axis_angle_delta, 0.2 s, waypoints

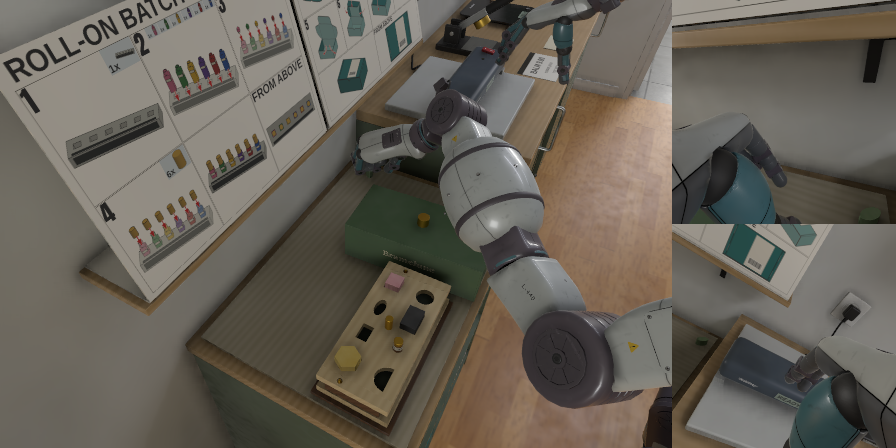R 632 -345 284, 4 0 -100, 100 -2 4, 119, tips 21 -14 152, 30 130 154, 6 130 155. L 812 -3 132, 31 -29 -90, -73 -68 -3, 23, tips 21 -28 154, 22 -87 155, 9 -54 93. Camera 357 695 783, 45 -55 -70, -79 -62 -2

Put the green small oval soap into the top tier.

right position: 0.0 -0.1 -0.1; rotation: 0.04 1.00 -0.04 0.5; thumb: 0.0 0.0 0.0; index: 0.0 0.0 0.0; middle: 0.0 0.0 0.0
left position: 3.4 -4.1 -1.5; rotation: -0.80 -0.57 -0.21 1.6; gripper: 2.2; thumb: 0.0 0.0 0.0; index: 0.0 0.1 -0.1; middle: 0.0 0.0 -0.1
